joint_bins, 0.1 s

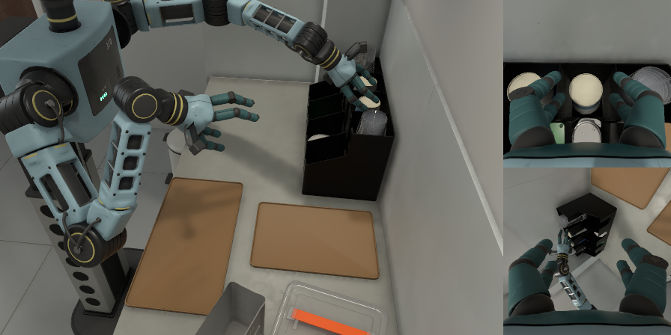R joints 28 28 -1 141 -124 99 32, 456 -149 336, 66 51 -56, -65 0 -76, 96, tips 19 -56 131, 19 56 131, -19 55 132, -19 -56 131. L joints 95 22 -100 58 -118 48 -39, 769 159 249, 76 1 -65, 0 -100 0, 72, tips 18 44 131, 19 -44 131, -19 -42 131, -19 44 131. Torso joints 805. Base. Camera 591 -845 855, -10 74 -67, 99 13 0

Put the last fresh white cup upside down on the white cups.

128 128 128 128 128 128 128 219 128 128 128 128 128 128 128 128 128 128 128 128 135 141 125 156 122 136 142 166 128 128 128 128 128 128 128 128 128 128 128 128 128 128 128 128
